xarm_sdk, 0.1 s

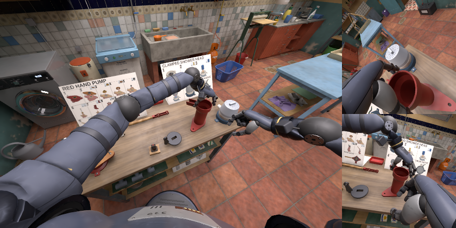R 410 -232 242, 1 44 -90, 96 24 14, 17, tips 15 24 124, 15 70 125, 6 43 75, -10 40 66, -21 39 59. L 614 -151 173, 7 2 -100, -24 97 0, 96, tips 15 12 123, 24 -106 124, 6 -106 126, -10 -40 66, -22 -39 59. Base. Head 5 50. Camera 127 6 647, 64 5 -77, 8 -100 0
right.set_servo_cartesian([409.8, -231.8, 242.1, 171.4, -25.0, 107.7])
right.set_gripper_position(151)
right.move_thumb(15.1, 24.5, 124.2)
right.move_index(15.4, 69.6, 125.1)
right.move_middle(6.3, 43.5, 74.6)
right.move_ring(-9.8, 40.3, 65.7)
right.move_little(-21.0, 38.6, 59.4)
left.set_servo_cartesian([613.6, -151.3, 172.9, 180.0, 4.0, -165.9])
left.set_gripper_position(850)
left.move_thumb(15.2, 12.3, 122.9)
left.move_index(23.8, -105.5, 124.4)
left.move_middle(6.1, -105.9, 125.8)
left.move_ring(-9.8, -39.9, 65.8)
left.move_little(-21.7, -39.2, 59.0)
base.move(0.0, 0.0, 0.0)
head.move(4.6, 49.9)

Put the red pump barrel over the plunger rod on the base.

right.set_servo_cartesian([409.7, -231.8, 242.0, 171.4, -25.0, 107.7])
right.move_thumb(15.4, 24.1, 124.3)
right.move_index(15.3, 69.7, 125.1)
right.move_middle(6.2, 43.5, 74.7)
right.move_ring(-10.0, 40.0, 65.3)
right.move_little(-20.7, 38.6, 59.4)
left.set_servo_cartesian([613.8, -151.5, 168.7, 180.0, 4.0, -165.9])
left.set_gripper_position(792)
left.move_thumb(15.2, 2.3, 123.9)
left.move_index(23.8, -100.5, 125.4)
left.move_middle(6.1, -101.9, 124.8)
left.move_ring(-9.8, -39.8, 65.1)
left.move_little(-21.5, -39.2, 59.1)
head.move(4.7, 49.9)
